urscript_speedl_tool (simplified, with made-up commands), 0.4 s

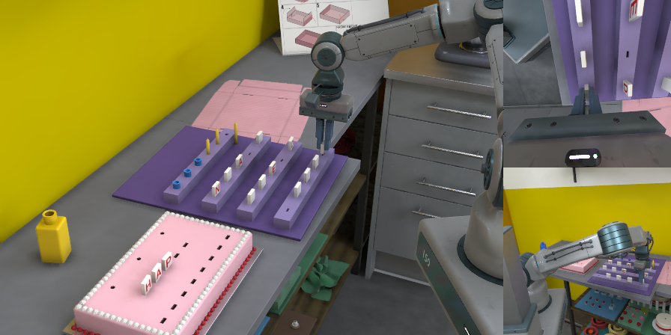R 166 744 1383, 0 100 0, -93 0 37, 7. Base. Camera 804, 0 50 86, 100 0 0

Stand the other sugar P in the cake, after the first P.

speedl(in_tool([0.083, 0.022, -0.145, 0.00, 0.00, 0.62]), a=5)
rq_move(246)
set_base([0.000, 0.000, 0.000])
